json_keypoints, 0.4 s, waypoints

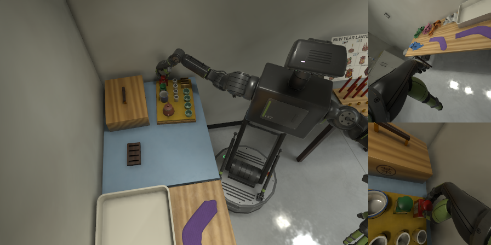R -138 -720 106, 0 -1 -100, 8 -100 1, 24, tips 15 25 124, 23 65 125, 6 65 125, -11 43 56, -22 41 51. L 433 337 345, 0 1 -100, -96 29 1, 96, tips 15 12 123, 21 -106 124, 4 -106 125, -13 -107 122, -28 -104 102. Base. Camera 800 -146 1236, -50 -22 -84, -41 91 0
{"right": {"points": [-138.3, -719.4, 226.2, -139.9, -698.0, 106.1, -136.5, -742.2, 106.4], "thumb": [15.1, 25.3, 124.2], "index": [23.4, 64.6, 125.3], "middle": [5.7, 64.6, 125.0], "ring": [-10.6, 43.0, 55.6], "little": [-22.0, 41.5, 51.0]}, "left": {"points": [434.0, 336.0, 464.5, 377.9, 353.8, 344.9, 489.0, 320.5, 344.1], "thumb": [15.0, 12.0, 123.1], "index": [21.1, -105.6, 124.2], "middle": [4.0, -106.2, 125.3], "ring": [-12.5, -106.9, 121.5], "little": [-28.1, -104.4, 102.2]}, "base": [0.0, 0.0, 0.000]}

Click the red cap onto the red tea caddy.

{"right": {"points": [-139.3, -718.6, 218.1, -140.3, -704.8, 98.0, -138.0, -734.1, 98.2], "thumb": [18.9, 56.7, 112.7], "index": [21.8, 48.4, 120.1], "middle": [5.7, 49.1, 118.9], "ring": [-10.3, 42.9, 55.6], "little": [-21.6, 41.4, 51.1]}, "left": {"points": [433.8, 335.9, 464.6, 377.7, 353.7, 345.0, 488.9, 320.4, 344.2]}}
